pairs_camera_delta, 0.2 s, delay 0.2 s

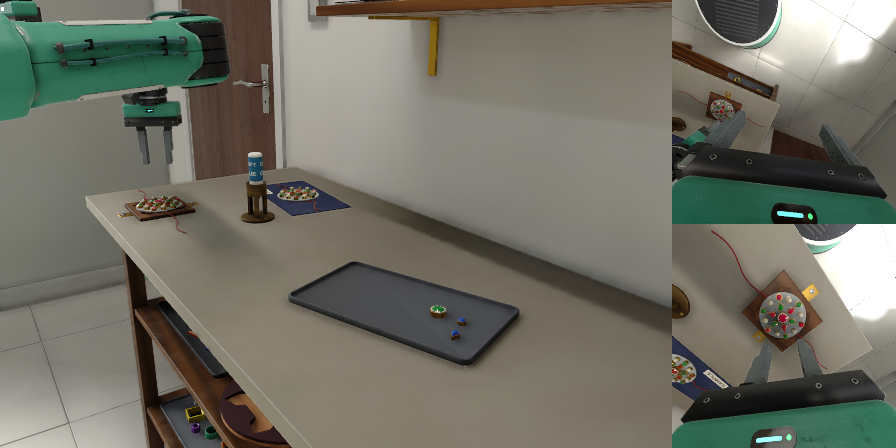R -391 -144 1251, 1 95 32, -100 2 -4, 39. L -664 -343 1213, 0 95 32, -74 -21 64, 110. Base. Camera 1174, 0 -95 -32

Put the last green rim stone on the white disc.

R: position x=+1 y=-26 z=-23 rotation rx=-0.2 ry=+0.0 rz=+0.0 grip=+71 | L: position x=+0 y=+0 z=+0 rotation rx=+0.1 ry=+0.0 rz=+0.0 | base forward=+0 left=+0 turn_left=+0.0
